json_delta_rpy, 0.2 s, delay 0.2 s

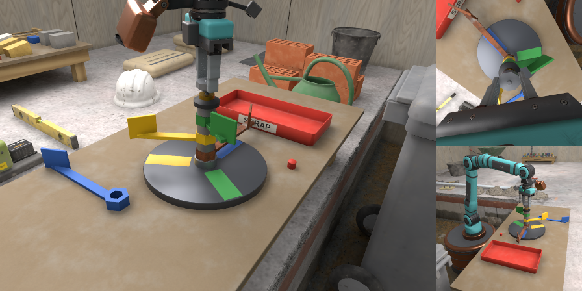R 749 -152 408, 0 -1 -100, -92 39 -1, 40. Base. Camera 346 300 618, 55 -67 -50, -76 -65 3

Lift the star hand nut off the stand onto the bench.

{"arm": {"position": {"x": 0.0, "y": -0.1, "z": 0.4}, "rotation": {"roll": 0.6, "pitch": 0.1, "yaw": 19.1}, "grip": 0.27}}
